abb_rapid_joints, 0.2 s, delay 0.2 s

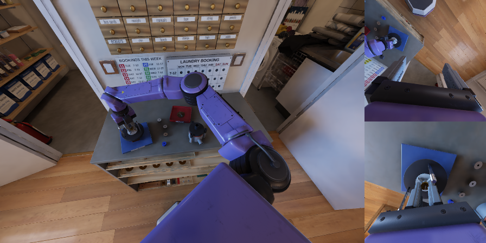R joints 101 18 68 69 80 92 16, 592 -88 99, -1 0 -100, 7 -100 0, 19. L joints 152 -1 14 47 44 -133 61, 539 171 484, 0 0 -100, 0 100 0, 94. Torso joints 779. Base. Head -40 50. Camera 108 -49 630, 49 -41 -77, -64 -77 0
T_ROB_R: MoveAbsJ [101.1,17.9,67.6,69.4,79.9,91.6,16.4], vmax, fine, tool0;
T_ROB_R: g_MoveTo 19.3;
T_ROB_L: MoveAbsJ [152.2,-1.4,14.0,47.4,43.5,-133.0,60.6], vmax, fine, tool0;
T_ROB_L: g_MoveTo 94.0;
Set_torso [778.6];
Set_base [0.0,0.0,0.0];
Set_head [-39.9,50.4];

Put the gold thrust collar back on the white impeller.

T_ROB_R: MoveAbsJ [100.4,18.6,68.6,69.8,78.8,91.9,43.2], vmax, fine, tool0;
T_ROB_R: g_MoveTo 0.4;
T_ROB_L: MoveAbsJ [152.1,-1.4,14.0,47.3,43.6,-133.1,60.7], vmax, fine, tool0;
Set_head [-39.8,50.4];
